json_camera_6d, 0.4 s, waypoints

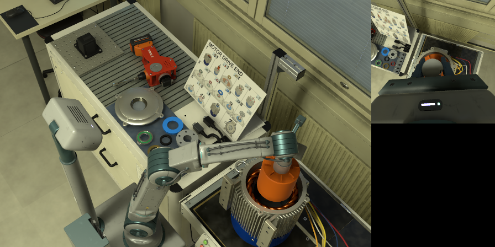R 337 78 1484, 27 8 96, 87 40 -28, 39. Base. Camera 1798, 2 -59 -81
{"arm": {"position": [0.337, 0.078, 1.484], "rotation": [0.407, -0.913, -0.036, 0.872, 0.399, -0.285], "gripper": 0.039}, "base": [0.000, 0.000, 0.000]}

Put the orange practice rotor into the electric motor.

{"arm": {"position": [0.333, 0.094, 1.505], "rotation": [0.411, -0.911, -0.032, 0.871, 0.403, -0.282], "gripper": 0.000}, "base": [0.000, 0.000, 0.000]}
